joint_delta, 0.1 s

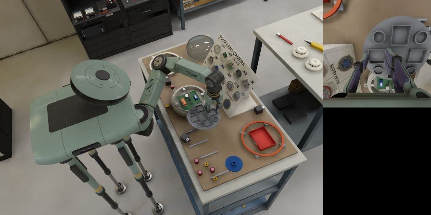R joints -52 111 67 111 60 103 24, 617 -68 125, -3 -2 -100, -100 2 3, 42. Torso joints 597. Base. Camera 236 -816 1312, 9 60 -80, 93 -33 -14

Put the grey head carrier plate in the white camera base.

R434494465492493542552491 B500500500
